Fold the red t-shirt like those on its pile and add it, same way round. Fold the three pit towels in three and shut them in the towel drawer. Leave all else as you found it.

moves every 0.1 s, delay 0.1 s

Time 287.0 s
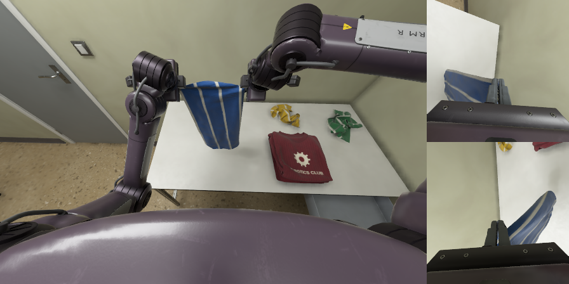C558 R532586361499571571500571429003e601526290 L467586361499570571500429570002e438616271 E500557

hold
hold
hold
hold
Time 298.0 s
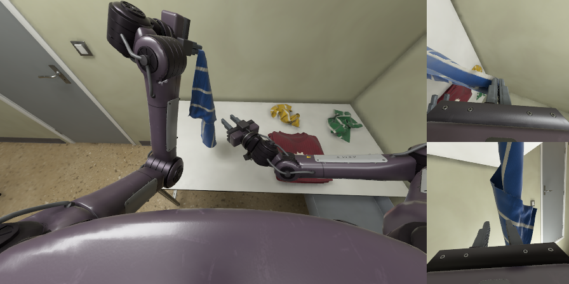C558 R514613348451521585414501450033e617569275 L489556366550547573526412539002e464601286 E500557

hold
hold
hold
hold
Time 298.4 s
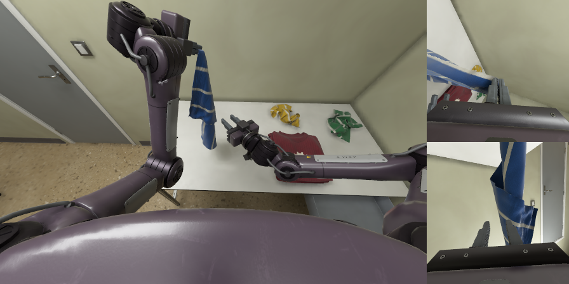C558 R514613348451521585414501450033e617569275 L489556366550547573526412539002e464601286 E500557

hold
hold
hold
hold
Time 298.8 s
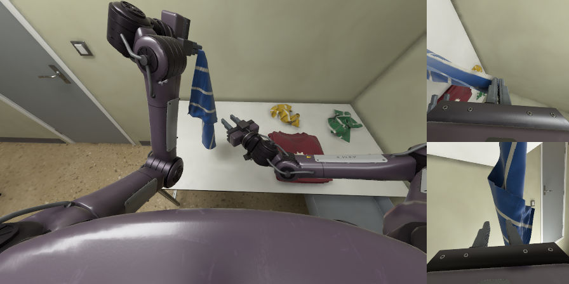C558 R514613348451521585414501450033e617569275 L489556366550547573526412539002e464601286 E500557

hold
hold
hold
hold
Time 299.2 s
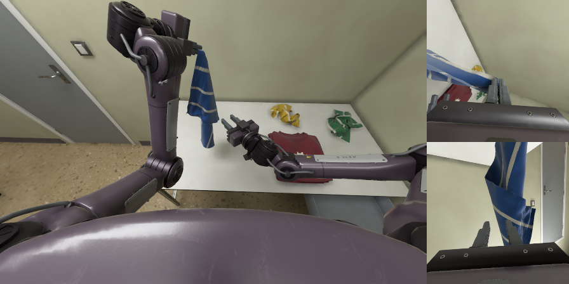C558 R514613348451521585414501450033e617569275 L489556366550547573526412539002e464601286 E500557

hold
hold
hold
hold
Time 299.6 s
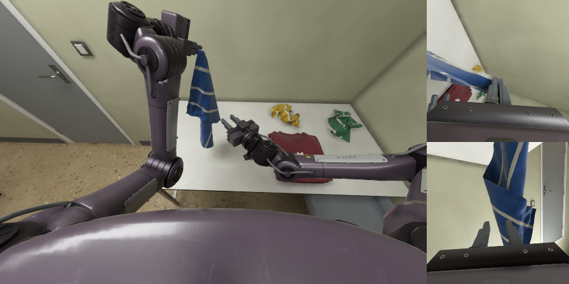C558 R514613348451521585414501450033e617569275 L489556366550547573526412539002e464601286 E500557

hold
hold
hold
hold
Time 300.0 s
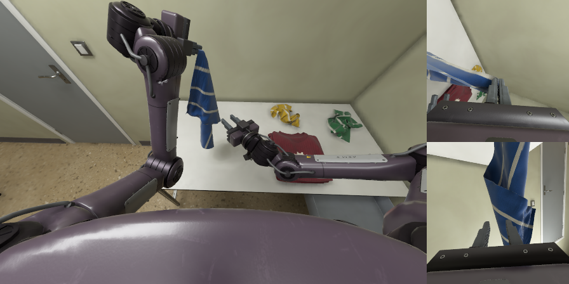C558 R514613348451521585414501450033e617569275 L489556366550547573526412539002e464601286 E500557

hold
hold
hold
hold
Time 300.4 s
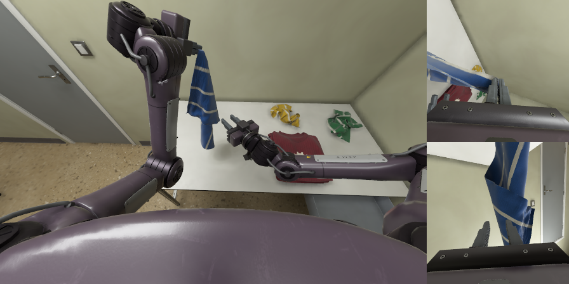C558 R514613348451521585414501450033e617569275 L489556366550547573526412539002e464601286 E500557

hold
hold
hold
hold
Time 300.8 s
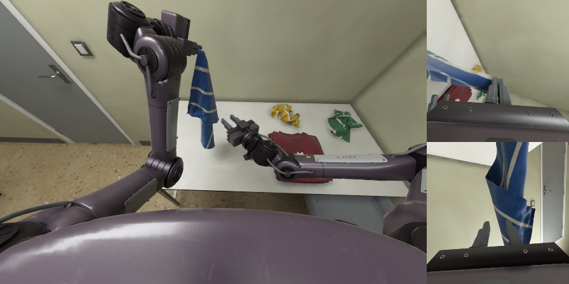C558 R514613348451521585414501450033e617569275 L489556366550547573526412539002e464601286 E500557

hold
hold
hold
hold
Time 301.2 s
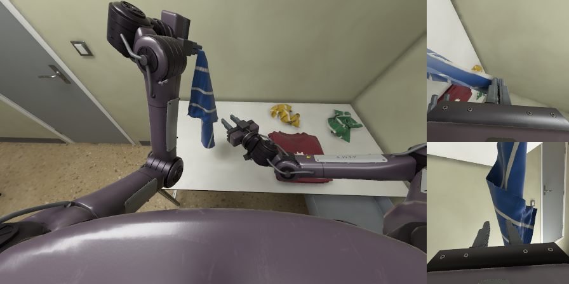C558 R514613348451521585414501450033e617569275 L489556366550547573526412539002e464601286 E500557

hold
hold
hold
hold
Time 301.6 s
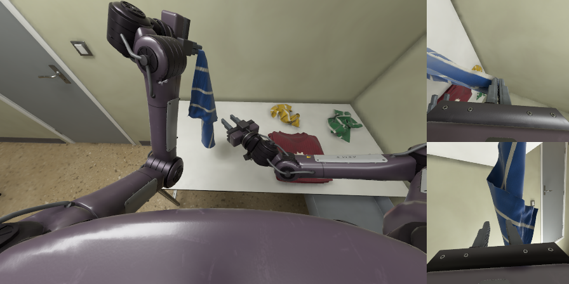C558 R514613348451521585414501450033e617569275 L489556366550547573526412539002e464601286 E500557

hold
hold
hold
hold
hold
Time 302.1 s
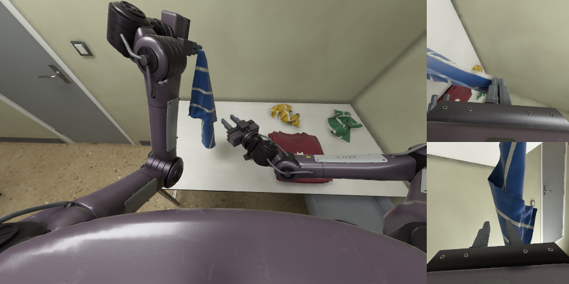C558 R514613348451521585414501450033e617569275 L489556366550547573526412539002e464601286 E500557

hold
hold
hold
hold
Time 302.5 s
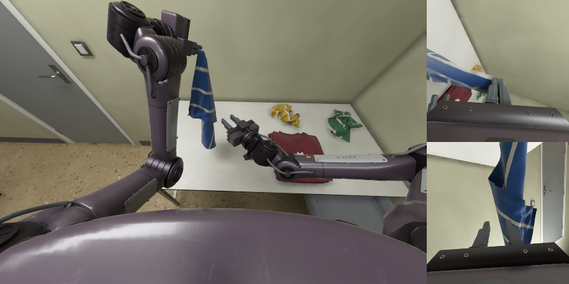C558 R514613348451521585414501450033e617569275 L489556366550547573526412539002e464601286 E500557

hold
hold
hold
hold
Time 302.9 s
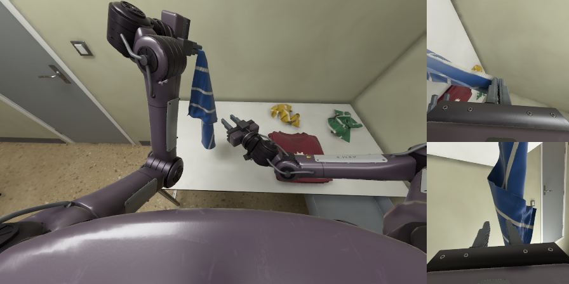C558 R514613348451521585414501450033e617569275 L489556366550547573526412539002e464601286 E500557

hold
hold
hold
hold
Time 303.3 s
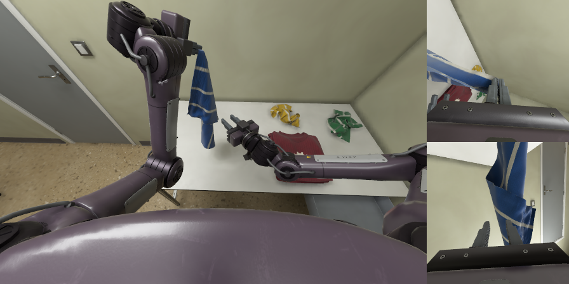C558 R514613348451521585414501450033e617569275 L489556366550547573526412539002e464601286 E500557

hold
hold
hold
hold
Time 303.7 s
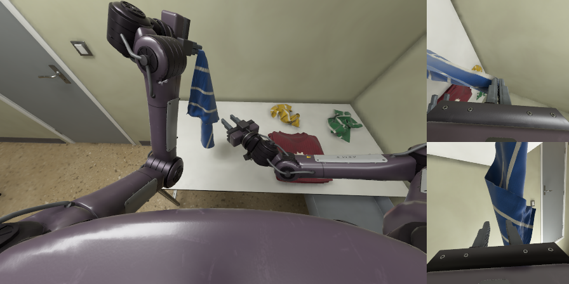C558 R514613348451521585414501450033e617569275 L489556366550547573526412539002e464601286 E500557

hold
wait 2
R497500499 L497499501500497500500
R494501500 L495499504499494500500
R493501502501501501500 L495500505499492500500
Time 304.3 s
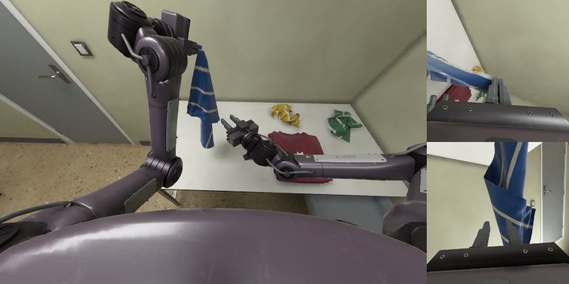C558 R513613348451521585414501450033e616570276 L488556367547548574525412541002e462601287 E500557

R493501502 L494500505500492500500
R493501501501501500500 L494499505500493500500
R494501501501502500500 L495499505500493500500
R493501501 L496499504500492500500
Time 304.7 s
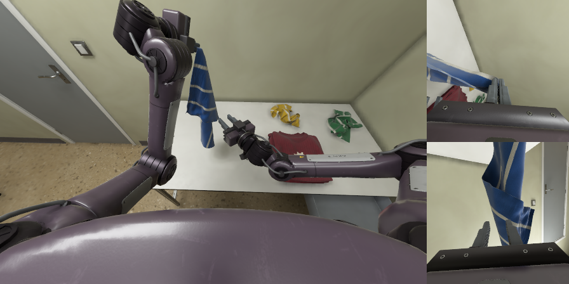C558 R510614349452519586413501451033e613572279 L486556371538548579520412544002e458601288 E500557

R493501501 L496499504500492500500
R493500501501501500500 L495499504500493500500
R494501501 L495500504499493499500
R494501501500501500500 L494500505499492499500
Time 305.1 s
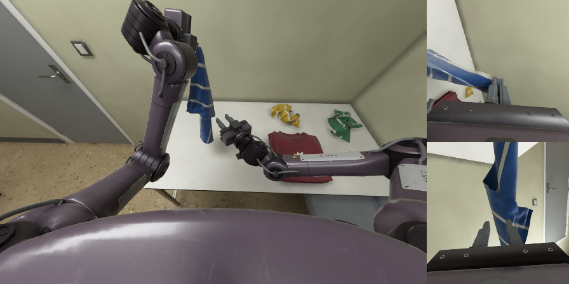C558 R508615350453518587412501453033e611574281 L485557373528549583514413547002e452599291 E500557

R493501501500501500500 L495499505500493500500
R493501501501501501500 L495499504500493500500e492496504
R493501501501501501500 L495499503499492500500e489496504
R494501501501502500500 L495499503499493500500e490493505
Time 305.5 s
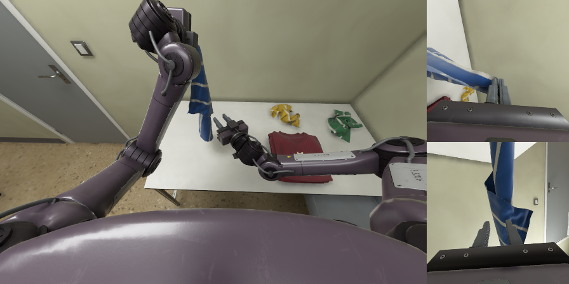C558 R505616351455517587411500454033e608577283 L483557376518550585509413549002e445596293 E500557

R494501501 L495499504500493500500
R494501501 L496499504500493500500
R493501501501501500500 L496499504500493500500
R493501501 L496499504499492499500
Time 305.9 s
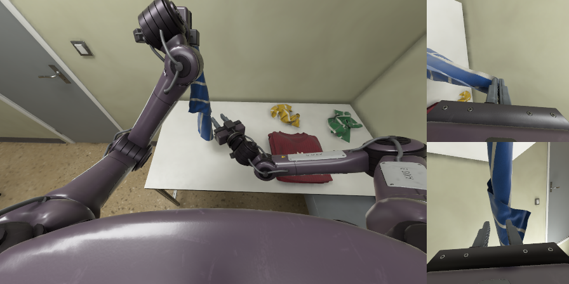C558 R503616353456517588410501456033e605579285 L481557379509550586504413550002e439592296 E500557

R494501501501501501500 L495500504499492499500
R494501501 L495499503500493500500
R494501501500501500500 L496499503500493500500
R494501501500502500500 L496499503499493500500
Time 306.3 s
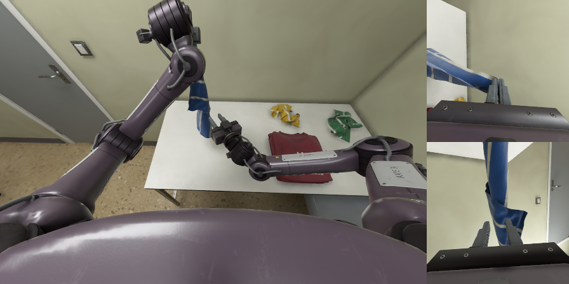C558 R500617354457516589410500457033e602581286 L480557381499551586497414551002e434585300 E500557

R494501501 L495499503499493500500e497491504
R493501501501501500500 L496500503499493500500e498491504
R494501501 L496499504500492500500e499491504
R494501501501501501500e491502506 L496499504500492500500
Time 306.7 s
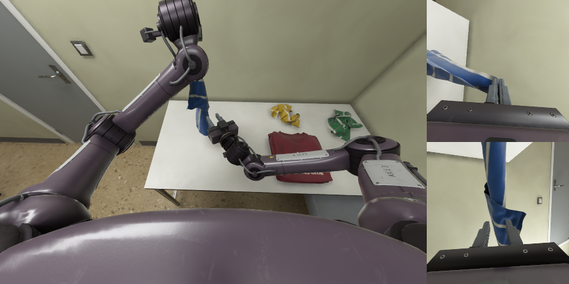C558 R498618355459515590409500458033e599583288 L478558383490552585492415551002e432580301 E500557

R494500501501501501500 L496500503499493499500
R494501501501501500500 L496500503499493499500
R494501501501501500497 L496499503500493500500
R494501501 L496499503500493500500
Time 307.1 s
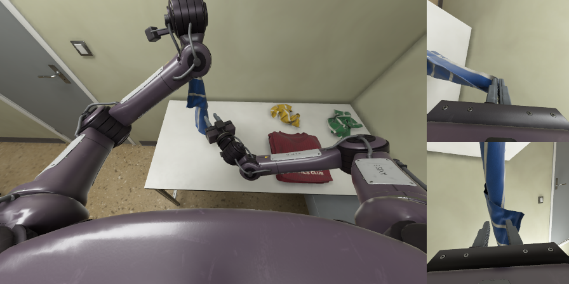C558 R495619356460513591408500460033e595584290 L476558386479553582485415551002e430573304 E500557

R494501501500501500500 L495499503499492500500
R494501500500502500500 L496500503499492500500
R494501501 L496499503500493500500
R494501501501501501500 L496499503500493500500
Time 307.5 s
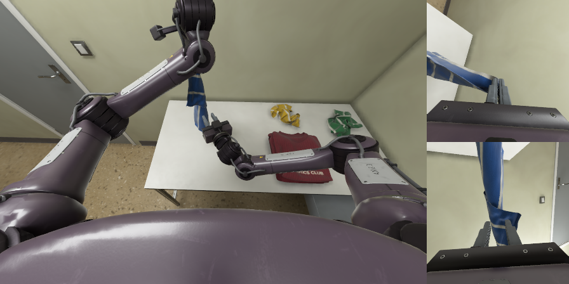C558 R493619357462513592408500462030e591586291 L474558389469554579480416549002e431568305 E500557

R494501501501501501500 L496499503500493500500
R494501501501501500500 L496500503499493500500
R494500501501501500500 L496499503499492500500
R495500501 L496499503500492500500
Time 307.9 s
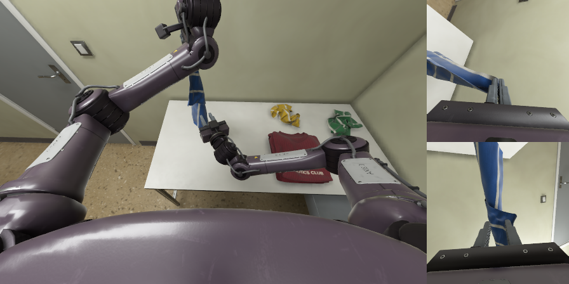C558 R490620358463512592407500463030e588588291 L473558391460554574474416548002e434563307 E500557

R495501501501501500500 L497499502500493500500
R494501501 L497500502500493499500
R494501500500501501500 L496499502500493499500
R496500499500501501500 L497499501500496500500
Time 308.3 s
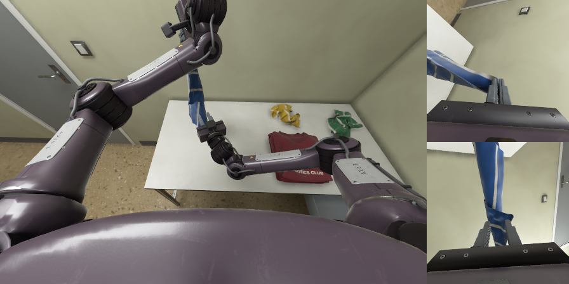C558 R488621359465511593407499464030e585590292 L471558393453555569468416545002e437560307 E500557

hold
hold
hold
hold
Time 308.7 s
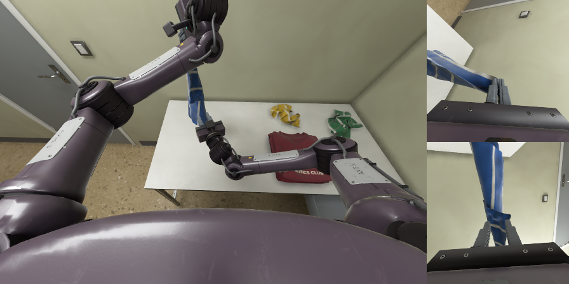C558 R488621359465511593406499465030e584590292 L471558393452555569468416544002e438560307 E500557

R500500499
R501500499 L500499497500499500500
hold
hold
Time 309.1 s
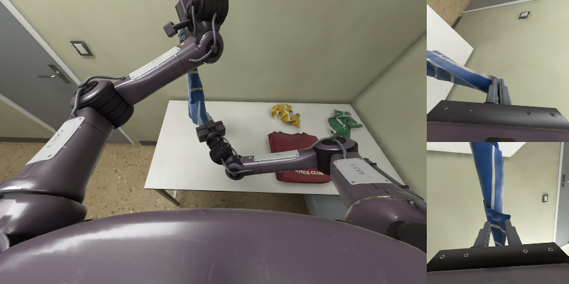C558 R488621359465511593406499465030e585590292 L471558393451555568468416544002e438559307 E500557

hold
hold
hold
hold
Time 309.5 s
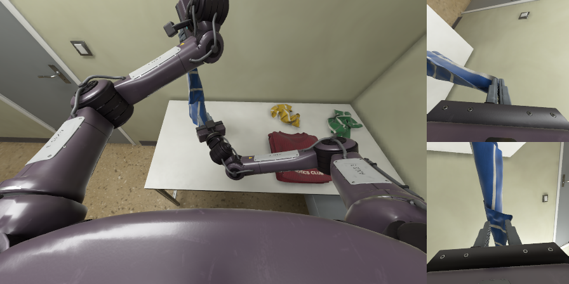C558 R488621359465511593406499465030e585590292 L471558393451555568468416544002e438559308 E500557

hold
hold
hold
hold
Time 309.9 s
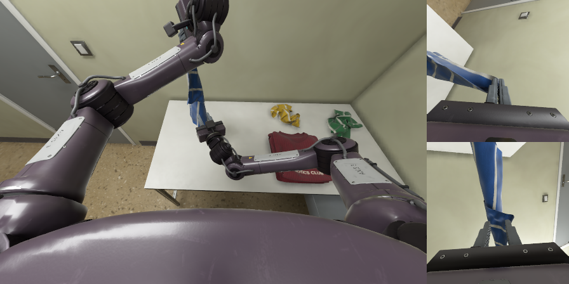C558 R488621359465511593406499465030e585590292 L471558393451555568468416544002e438559308 E500557

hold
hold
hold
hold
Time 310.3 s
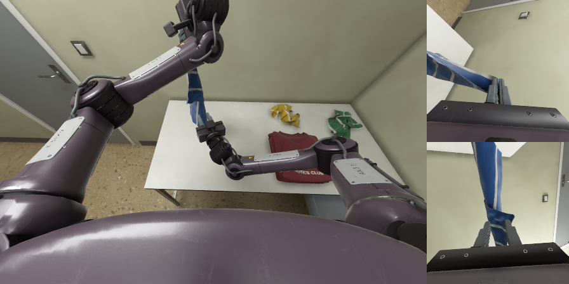C558 R488621359465511593406499465030e585590292 L471558393451555568468416544002e438559308 E500557

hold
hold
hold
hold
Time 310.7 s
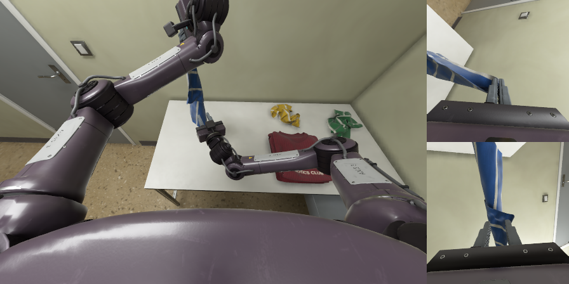C558 R488621359465511593406499465030e585590292 L471558393451555568468416544002e438559308 E500557

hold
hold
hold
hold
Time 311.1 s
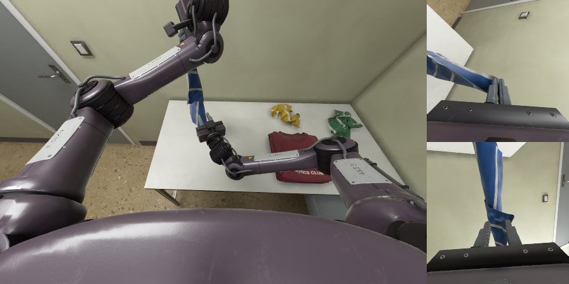C558 R488621359465511593406499465030e585590292 L471558393451555568468416544002e438559308 E500557

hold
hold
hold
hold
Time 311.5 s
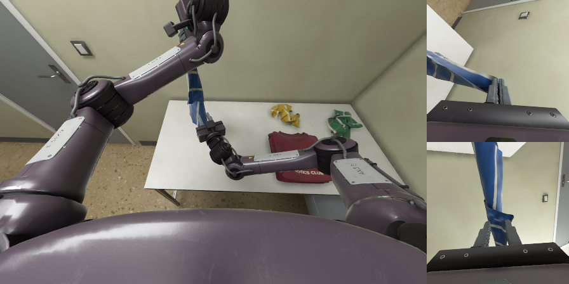C558 R488621359465511593406499465030e585590292 L471558393451555568468416544002e438559308 E500557

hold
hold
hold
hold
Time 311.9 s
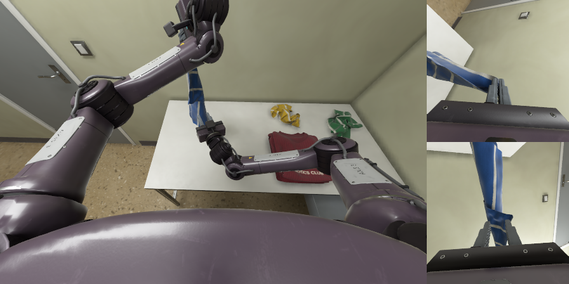C558 R488621359465511593406499465030e585590292 L471558393451555568468416544002e438559308 E500557

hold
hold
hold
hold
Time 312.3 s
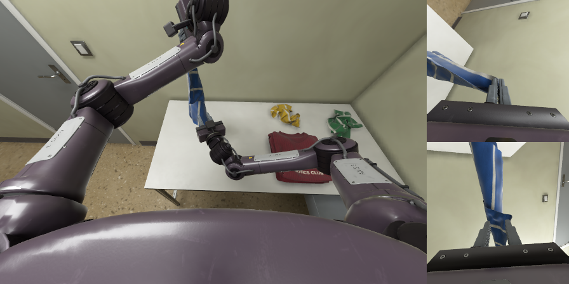C558 R488621359465511593406499465030e585590292 L471558393451555568468416544002e438559308 E500557

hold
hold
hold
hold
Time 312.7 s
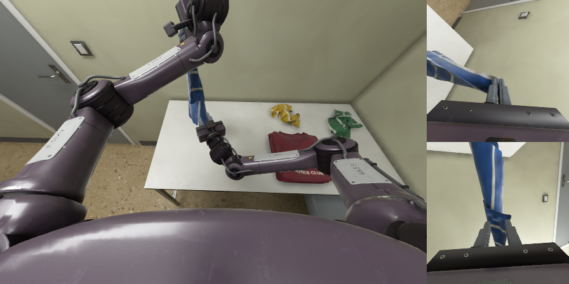C558 R488621359465511593406499465030e585590292 L471558393451555568468416544002e438559308 E500557

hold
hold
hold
R495497501501502500500
R490495504501503500500e485500506
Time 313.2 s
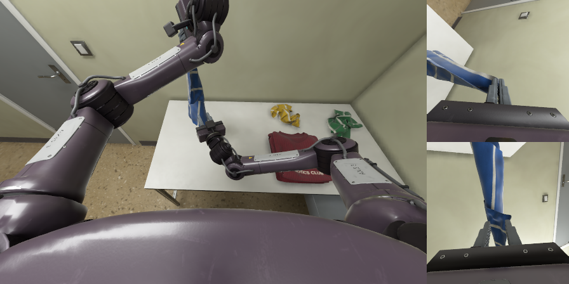C558 R488621360465511593406499465030e583591292 L471558393451555568468416544002e438559308 E500557

R487494505501503500500
R488494506501503500500
R489495505501504500500
R489494505501504500500
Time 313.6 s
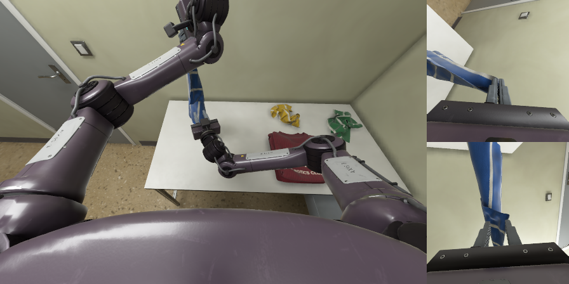C558 R483619362469509595405500469030e578591294 L471559393451555568468416544002e438560307 E500557

R489495505501503500500
R489495505501503500497
R488494505501503500497
R489494505501503500500
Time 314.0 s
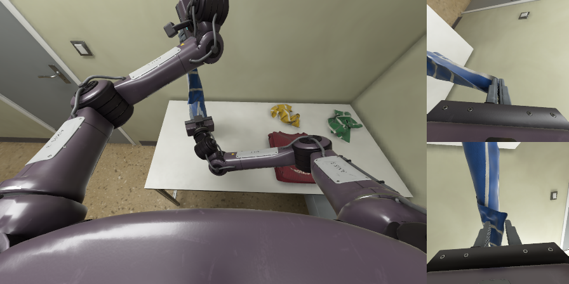C558 R478617365475508596403500475030e568593295 L471559393451555568468416544002e438560307 E500557

R491496506500503500500
R493497508500502500500e489498503
R495498510
R497499512
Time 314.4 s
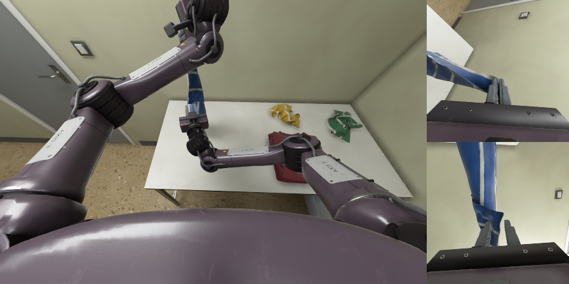C558 R474616369478507597402500478027e563593296 L471559393451555568468416544002e438560308 E500557

R498500512
R498500512
R497500512
R497501511
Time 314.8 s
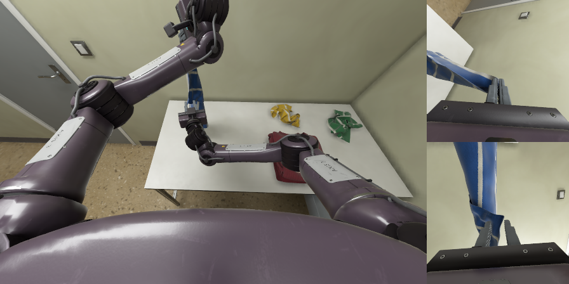C558 R472616376479507597402500478027e561593296 L471559393451555568468416544002e438560307 E500557

R499500506
R500499501
hold
hold
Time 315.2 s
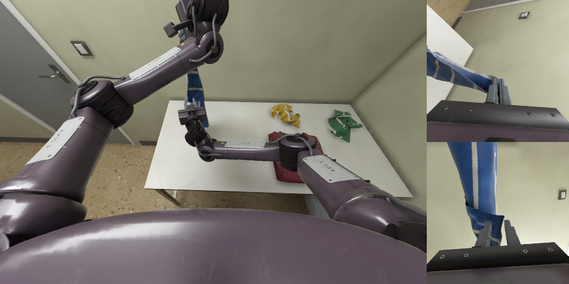C558 R472616378478507597402500478027e561593296 L471559393451555568468416544002e438559307 E500557

hold
hold
hold
hold
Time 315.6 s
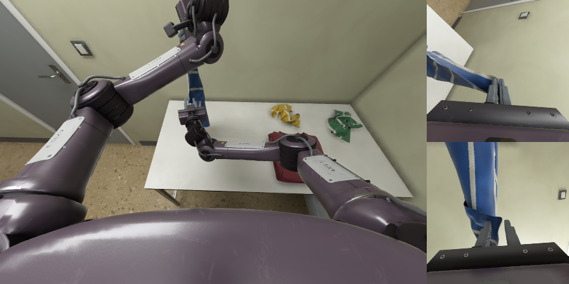C558 R472616379478507597402500478027e561593296 L471559393451555568468416544002e438559307 E500557

hold
hold
hold
hold
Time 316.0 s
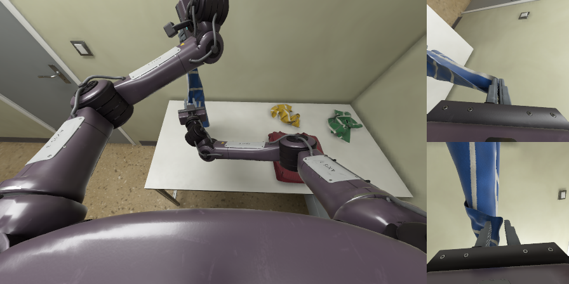C558 R472616378478507597402500478027e561593296 L471559393451555568468416544002e438560307 E500557

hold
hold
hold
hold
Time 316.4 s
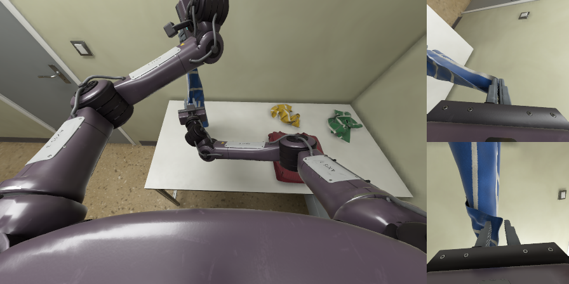C558 R472616379478507597402500478027e561593296 L471559393451555568468416544002e438560307 E500557

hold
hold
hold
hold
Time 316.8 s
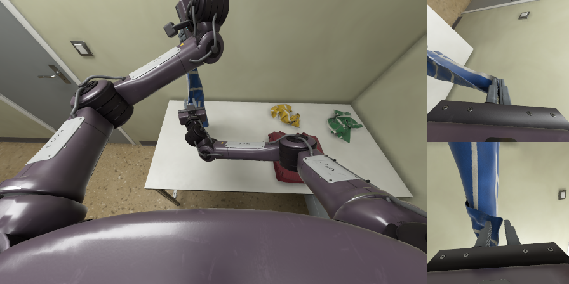C558 R472616378478507597402500478027e561593296 L471559393451555568468416544002e438560307 E500557

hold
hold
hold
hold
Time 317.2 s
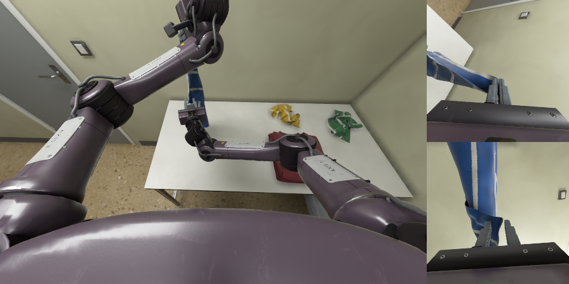C558 R472616378478507597402500478027e561593296 L471559393451555568468416544002e438560307 E500557

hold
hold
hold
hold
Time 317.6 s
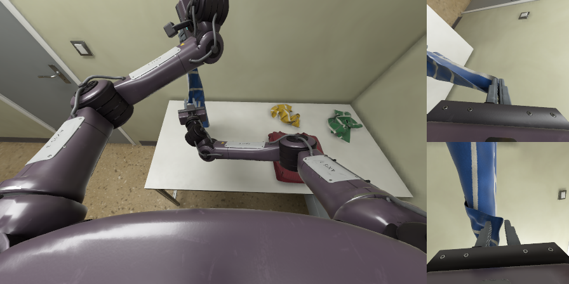C558 R472616378478507597402500478027e561593296 L471559393451555568468416544002e438560307 E500557

R500499500
R499499502500500500473
R499499502
hold
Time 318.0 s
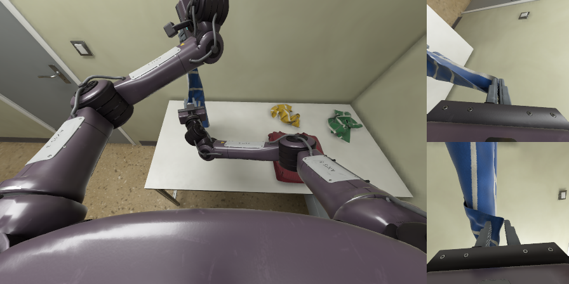C558 R471616380478507597402500478027e560593296 L471559393451555568468416544002e438560307 E500557

hold
hold
hold
hold
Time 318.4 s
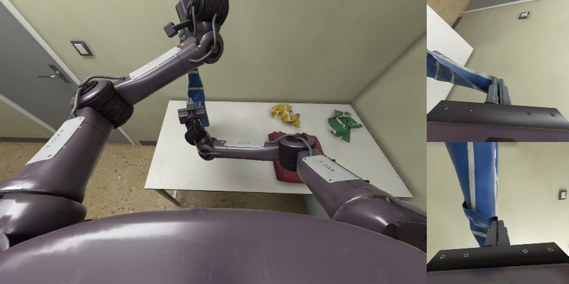C558 R471616380478507597402500478002e560593296 L471559393451555568468416544002e438560307 E500557

hold
hold
hold
hold
